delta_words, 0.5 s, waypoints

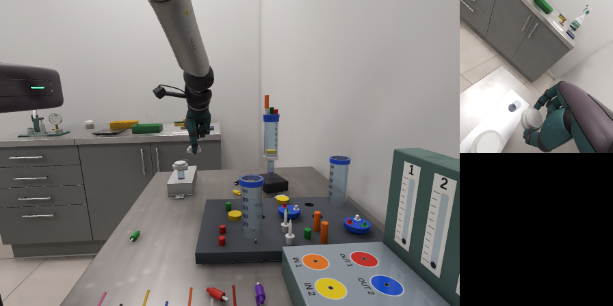R -116 172 810, -1 100 0, -19 0 98, 24, tips 15 20 124, 15 73 125, 6 45 62, -10 42 56, -22 42 51. Base. Camera 290, -1 23 97, 100 3 0

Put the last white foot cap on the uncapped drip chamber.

R left 24 down 10 away 39 cw 1 close 16t501516497i502485497m500499501r500499501l500500500 B500500500
